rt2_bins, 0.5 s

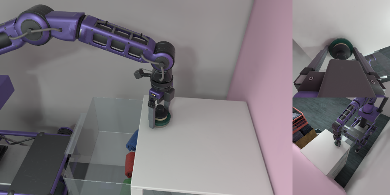R 697 13 897, 0 0 -100, -50 -86 0, 80. Camera 700 -619 1539, -6 75 -66, 100 9 1

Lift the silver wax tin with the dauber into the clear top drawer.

0 128 128 138 128 128 128 51
